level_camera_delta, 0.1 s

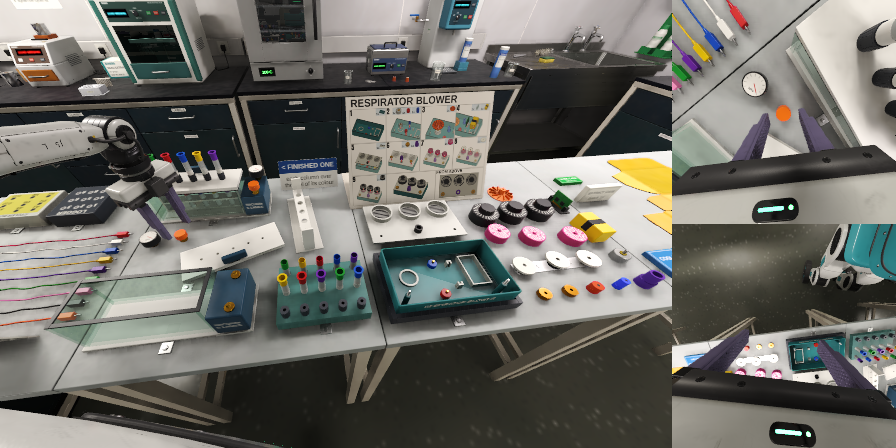R 414 148 106, 0 100 0, -99 0 16, 128. L -434 462 442, 0 100 0, 34 0 94, 54. Base. Head 9 46. Camera 514, 0 71 70, 100 0 0

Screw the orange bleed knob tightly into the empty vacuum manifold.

R500500500 L500519499500500500500 E500500
